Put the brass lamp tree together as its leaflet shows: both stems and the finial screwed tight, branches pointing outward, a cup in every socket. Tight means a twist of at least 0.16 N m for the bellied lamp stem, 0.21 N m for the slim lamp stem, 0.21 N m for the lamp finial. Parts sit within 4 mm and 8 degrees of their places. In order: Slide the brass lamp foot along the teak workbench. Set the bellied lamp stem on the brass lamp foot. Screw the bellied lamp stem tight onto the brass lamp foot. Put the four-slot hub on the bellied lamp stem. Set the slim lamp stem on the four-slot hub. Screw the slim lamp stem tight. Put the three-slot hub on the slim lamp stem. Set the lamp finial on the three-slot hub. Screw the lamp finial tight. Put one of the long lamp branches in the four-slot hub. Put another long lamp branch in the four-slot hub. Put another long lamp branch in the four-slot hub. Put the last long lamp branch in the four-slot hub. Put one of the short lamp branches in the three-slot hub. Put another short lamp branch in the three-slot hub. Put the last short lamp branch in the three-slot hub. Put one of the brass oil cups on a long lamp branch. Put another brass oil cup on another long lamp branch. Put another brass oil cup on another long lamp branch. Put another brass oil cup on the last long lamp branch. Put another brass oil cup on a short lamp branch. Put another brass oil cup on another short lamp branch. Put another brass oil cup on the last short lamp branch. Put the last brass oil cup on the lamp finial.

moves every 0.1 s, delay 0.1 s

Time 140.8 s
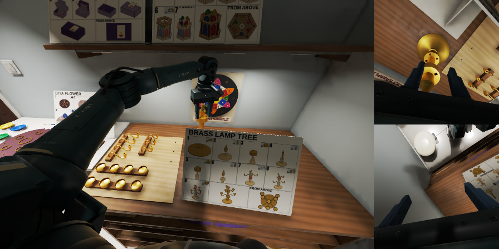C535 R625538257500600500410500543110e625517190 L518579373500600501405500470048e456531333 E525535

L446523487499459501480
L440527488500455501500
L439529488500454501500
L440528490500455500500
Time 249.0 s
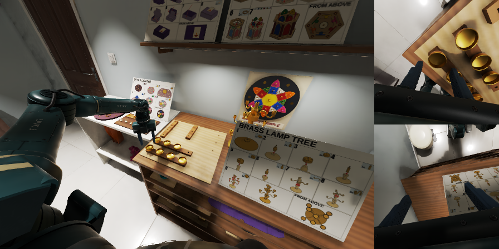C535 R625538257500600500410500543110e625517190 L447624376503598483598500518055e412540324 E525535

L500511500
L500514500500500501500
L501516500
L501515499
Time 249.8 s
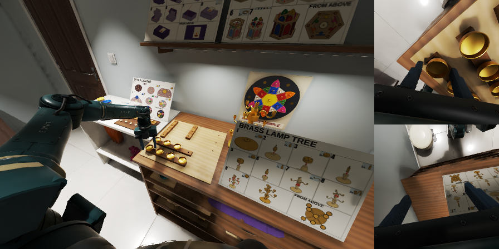C535 R625538257500600500410500543110e625517190 L447633376502598483598501518055e415544325 E525535

hold
L500500500500500500460
L500500500500500500460
L500500500500500500460
L500500500500500500460
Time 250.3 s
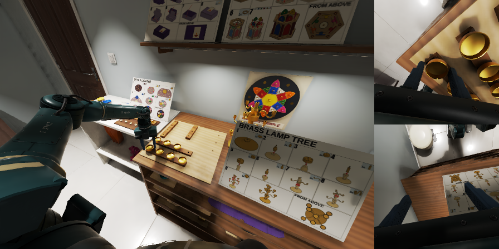C535 R625538257500600500410500543110e625517190 L447633375502599483598501518043e415544325 E525535

L500500500500500500490
L500500500500500500490
L500499500500500500490
L500496500
L500491500
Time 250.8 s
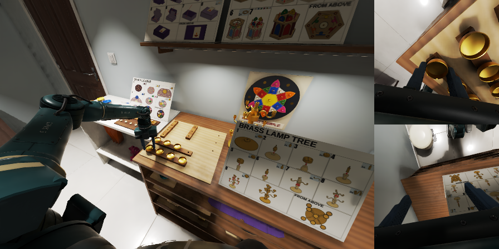C535 R625538257500600500410500543110e625517190 L447633375502599483598501518042e415544325 E525535

L500484500500501500500
L500477499500503500500
L501466497501510499500e490483493
L503456495502518499500e488479491
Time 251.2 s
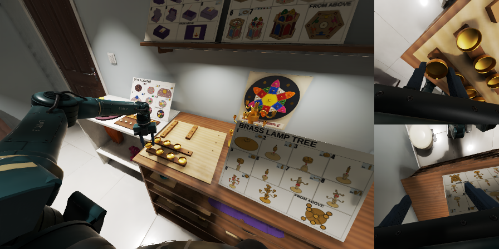C535 R625538257500600500410500543110e625517190 L447625375502599483599500515042e413541324 E525535

L504446492503526499500e485479488
L505439490503531499500e486480488
L505436490502534499500e488482488
L505435490502535499500e492481490
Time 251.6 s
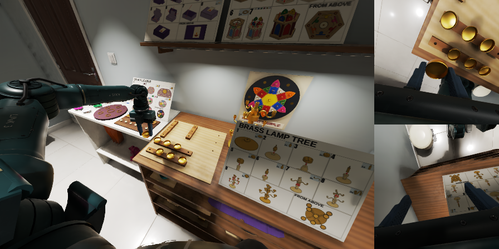C535 R625538257500600500410500543110e625517190 L449598372498599488595498470042e406531319 E525535

L505436490502535499500e495482492
L505436490501534500500e499481494
L505436490501534501500e502482496
L505437491501533501500e505480497
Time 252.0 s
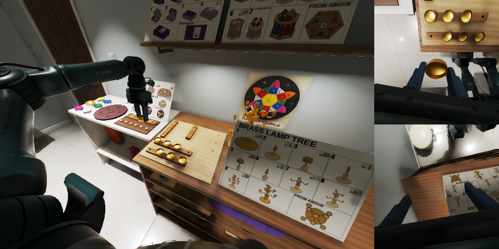C535 R625538257500600500410500543110e625517190 L451575368495600492574499433042e404525316 E525535

L504448492500528501500e506482498
L503463494500520501500
L502481497500511500500
hold
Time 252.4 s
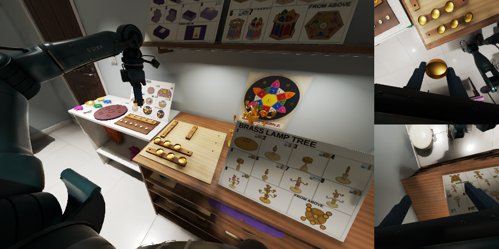C535 R625538257500600500410500543110e625517190 L453555365492600496544500410042e406518315 E525535

hold
hold
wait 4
B501500497
B502501490
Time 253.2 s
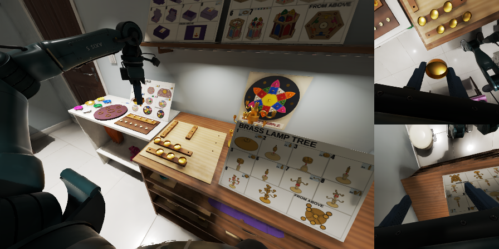C535 R625538257500600500410500543110e625517190 L453555365492600496544500410042e406518315 E525535

L501500501 B504502479
B506503467
B508503457
B510504447
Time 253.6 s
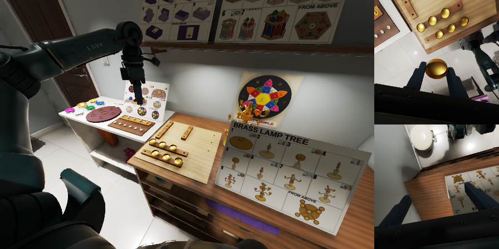C535 R625538257500600500410500543110e625517190 L453555366492600496544500410042e407518315 E525535

B511505439
L500500500 B513505431
B514505426
B515506422
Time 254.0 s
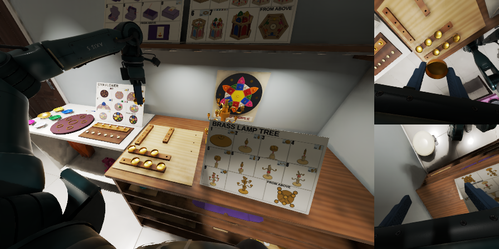C535 R625538257500600500410500543110e624517187 L453555366492600495544499410042e409518319 E525535

B515506419
B515506417
B515506418
B515506421
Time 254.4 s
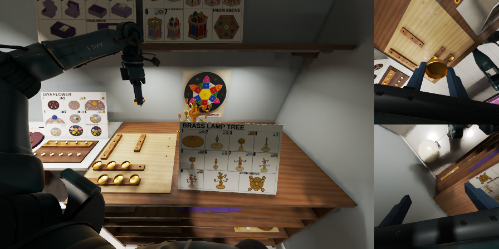C535 R625538257500600500410500543110e625517189 L453555366492600495544499410042e407518315 E525535

B514505425
B513505431
B512505437
B510504445
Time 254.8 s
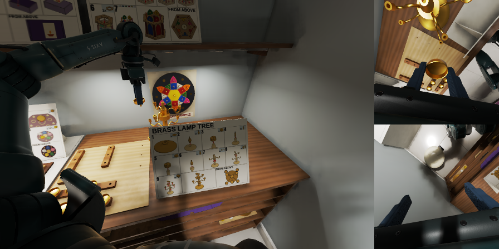C535 R625538257500600500410500543110e625517189 L453555366492600495544499410042e406518315 E525535

B508503455
B506503465
B505502476
B503501488
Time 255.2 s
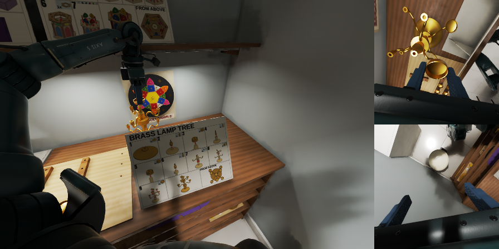C535 R625538257500600500410500543110e625517190 L453555366492600495544500410042e406518315 E525535

hold
hold
hold
hold
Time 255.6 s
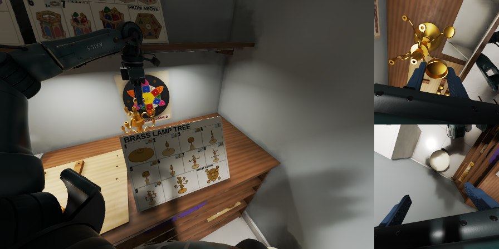C535 R625538257500600500410500543110e625517190 L453555366492600495544500410042e406518315 E525535

hold
L512505506500505501500
L523512514501511503500
L531522522501517504500
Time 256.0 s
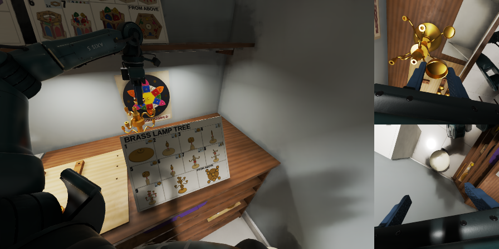C535 R625538257500600500410500543110e625517190 L456557367491599496540500408042e411517318 E525535

L532530527500522504500
L530535528499525503500
L527536528499526503500
L518535530499528503500
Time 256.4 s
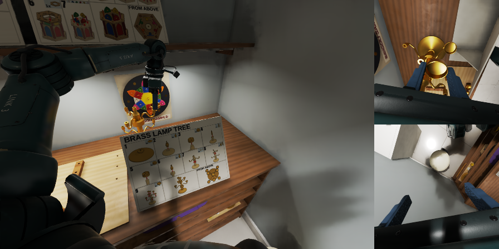C535 R625538257500600500410500543110e625517190 L467568376485599498514500401042e422519324 E525535

L508533533498530503500
L495528538497528502500
L484523541497525502500
L471520535498519500500
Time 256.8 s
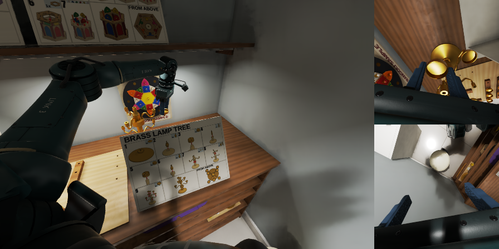C535 R625538257500600500410500543110e625517190 L470582392481598501469495405042e437527331 E525535

L460519526500513499500
L454519520502510498500
L457517516502508498500
L472511510501505499500
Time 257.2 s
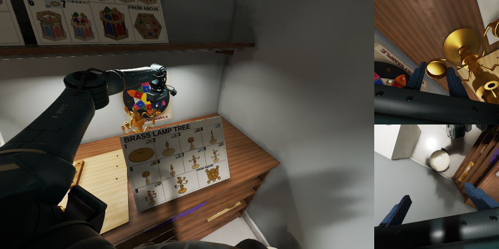C535 R625538257500600500410500543110e625517190 L457590402483598504453495412042e434531331 E525535

hold
hold
hold
L500500500
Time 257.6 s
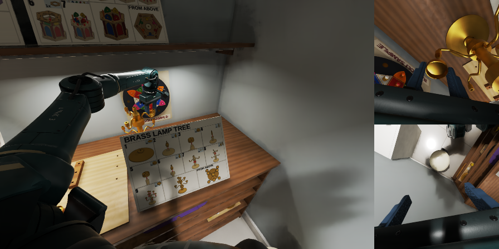C535 R625538257500600500410500543110e625517190 L449593404484599506449496414042e431533331 E525535

hold
hold
L499500500
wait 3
L503501498
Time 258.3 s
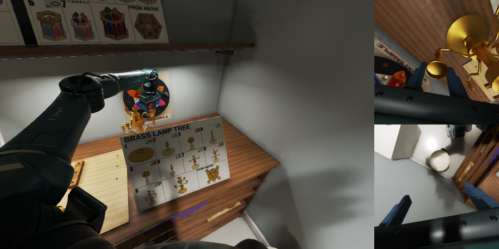C535 R625538257500600500410500543110e625517190 L449593404484599505449496414042e431533331 E525535

L505503497
L505505497
L503506498499500500500e502497499
L502506499e502499499
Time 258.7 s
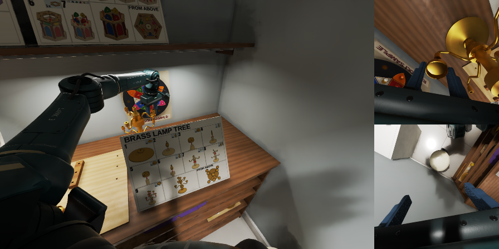C535 R625538257500600500410500543110e625517190 L451594403484599505449496414042e431534331 E525535

L502504500
L500505500
L500505500
L500505499
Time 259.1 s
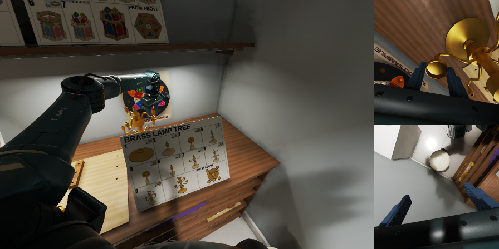C535 R625538257500600500410500543110e625517190 L451597403484599505449496414042e431534331 E525535

L500505499
hold
hold
L500500500
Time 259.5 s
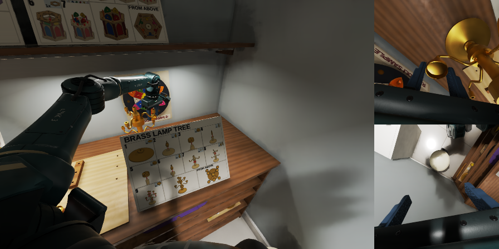C535 R625538257500600500410500543110e625517190 L451598403484599505449496414042e431534331 E525535

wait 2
L500502500
L500504500
L499504500
L500503500500500500513
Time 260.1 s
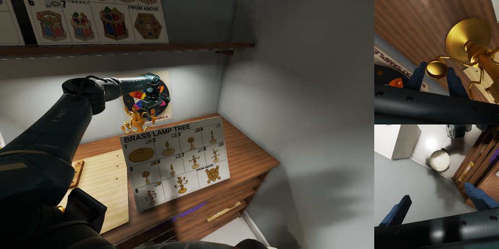C535 R625538257500600500410500543110e625517190 L451599403484599505449496414042e431535331 E525535

hold
hold
hold
hold
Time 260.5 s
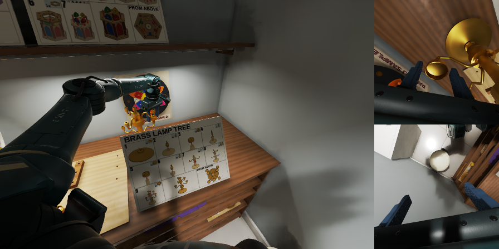C535 R625538257500600500410500543110e625517190 L451600403484599505449496414055e431535331 E525535

hold
L500491500
L503482499
L514474497501497501500
L527472494501494503500
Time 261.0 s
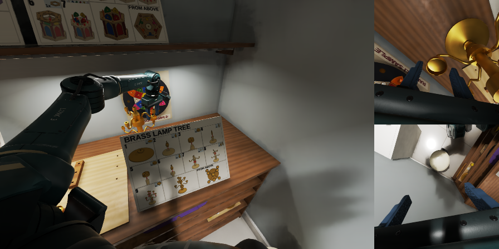C535 R625538257500600500410500543110e625517190 L452595403484599505449496414055e431534331 E525535

L537472493501492505500
L539474491501492505500
L532480480500494504500
L520485467500497503500
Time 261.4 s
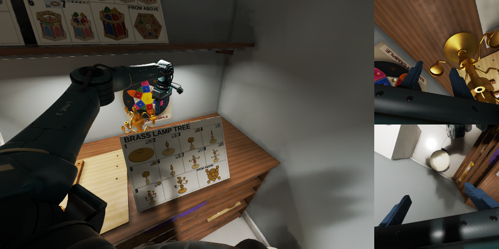C535 R625538257500600500410500543110e625517190 L467584399477597505459495409055e440528332 E525535

L504488458499499502500
L493487454498500502500e464485487
L485485454498499502500
L480483455498499502500
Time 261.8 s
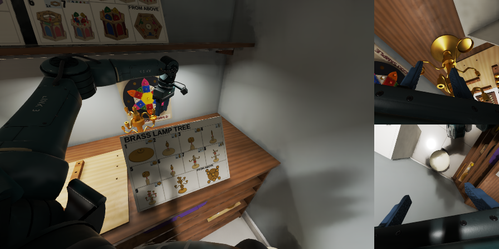C535 R625538257500600500410500543110e625517190 L468578382473596504461492408055e431522329 E525535

L475481457498499503500
L472481458498498503500
L471481460498498503500
L470481460498497503500
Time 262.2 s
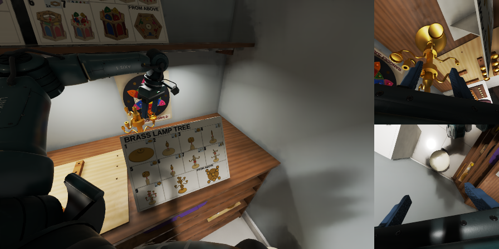C535 R625538257500600500410500543110e625517190 L457569362469595502463490408055e411520319 E525535

L469482460498497503500e468501477
L468485461498497502500e469504476
L466495464500495502500e468508474
L465508468502492503500e468511472
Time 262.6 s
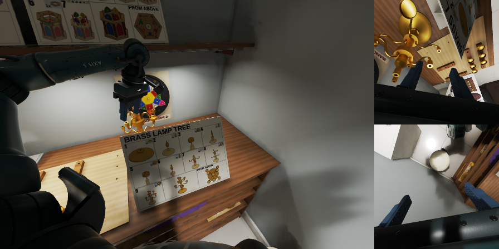C535 R625538257500600500410500543110e625517190 L445562349466594500467488406055e401520312 E525535

L466519473504490502500e470518472
L471523478504490501500e474523475
L483516488503494500500e486515485
hold
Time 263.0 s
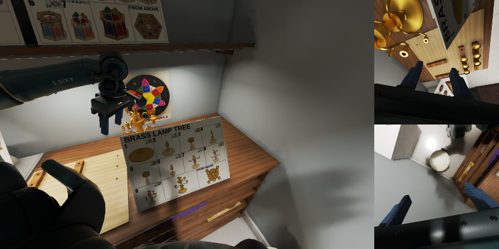C535 R625538257500600500410500543110e625517190 L433570338464593501480493402055e389528301 E525535

L500501500
hold
B500500501
B500500507
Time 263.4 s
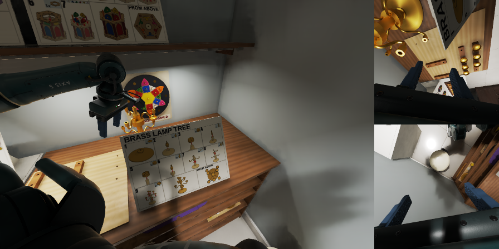C535 R625538257500600500410500543110e625517190 L432570338464593501481494402055e388529299 E525535

B500500518
B500500531
B500500544
B500500555
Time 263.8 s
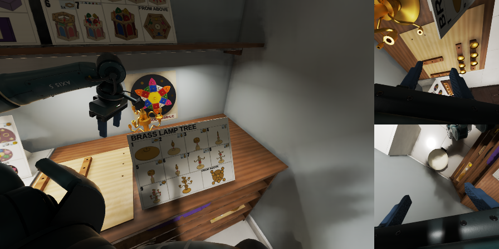C535 R625538257500600500410500543110e624517188 L432570338464593501481494402055e389529301 E525535

B500500563
B499499570
B499499576
B500500578
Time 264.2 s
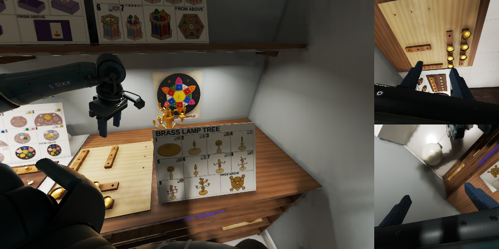C535 R625538257500600500410500543110e625517190 L432570338464593501481494402055e387529299 E525535

B500500579
B500500578
B500500573
B500500565
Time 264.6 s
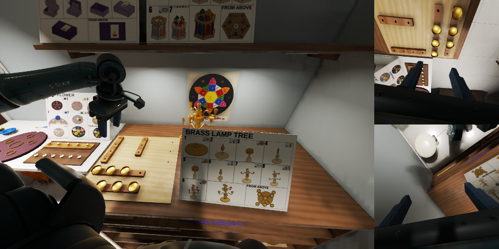C535 R625538257500600500410500543110e625517190 L432570338464593501481494402055e388529299 E525535

B500499557
B500499546
B500500535
B500500523
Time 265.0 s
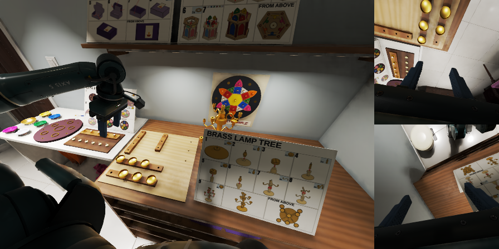C535 R625538257500600500410500543110e624517188 L432570338464593501481494402055e388529301 E525535

hold
hold
hold
L500513500500498501500 B500500501
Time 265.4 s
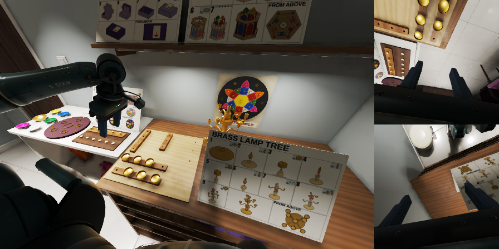C535 R625538257500600500410500543110e625517190 L432570338464593501481494402055e387529299 E525535

L499528500501496502500e499514503
L499544500502494504500e499519505
L499556500502493505500e502519508
L499562500502492505500e505513510
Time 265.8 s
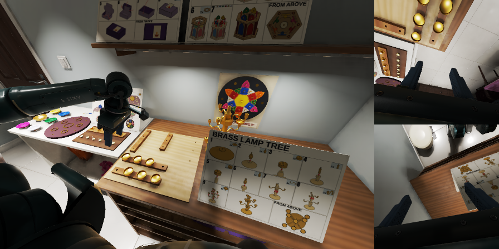C535 R625538257500600500410500543110e625517190 L432584338460592500487495401055e388533301 E525535

L499563500502492505500e508510513
L499564500503492505500e512510517
L499561500503493505500e515513519
L499550499503494504500
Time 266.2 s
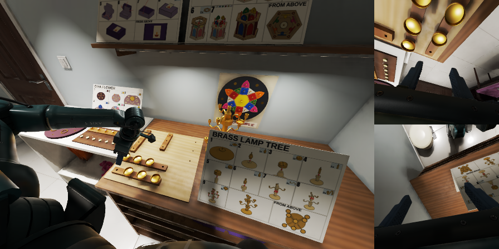C535 R625538257500600500410500543110e625517190 L431614338452588498500498400055e393539309 E525535

L500535500502496503500
L500518500501498501500
hold
hold
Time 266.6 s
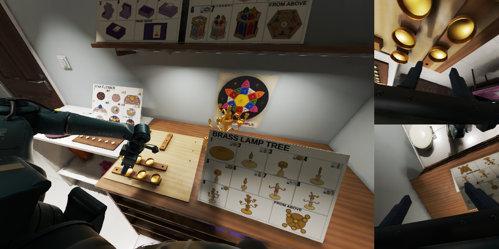C535 R625538257500600500410500543110e625517190 L431623338450586498504500400055e397541313 E525535

hold
hold
hold
L500505500
L500510500
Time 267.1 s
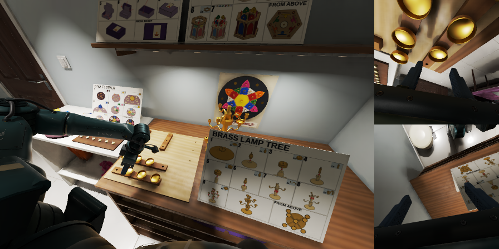C535 R625538257500600500410500543110e625517190 L431623338450587498504500400055e397541313 E525535

L500515500
Re500499500 L500518501e504510504
L500517501499500500500e504511503
L500512500e503509502
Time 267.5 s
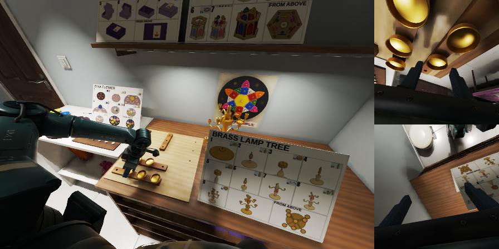C535 R625538257500600500410500543110e625517190 L431630338450586497504499400055e398543314 E525535

L501506500
hold
hold
hold
L499500500500500500460
